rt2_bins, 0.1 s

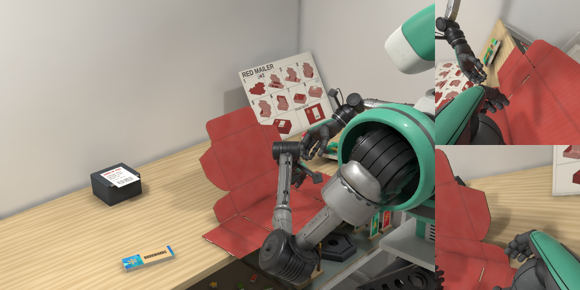R 543 -213 910, -30 75 -59, 93 10 -35, 56, tips 15 12 124, 21 82 125, 4 83 125, -12 83 121, -27 83 111. L 460 -9 890, 38 5 -92, -15 99 -1, 74, tips 15 -3 124, 21 -92 126, 4 -92 125, -12 -93 122, -28 -94 107. Base. Camera -409 977 1644, 70 -58 -42, -65 -76 -3

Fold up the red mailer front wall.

0 119 132 127 116 120 129 112 127 123 128 128 131 128 128 130 128 128 128 128 128 128 128 134 136 119 126 142 127 54 128 128 128 128 128 128 128 128 128 128 128 128 128 128 128 128 128 128
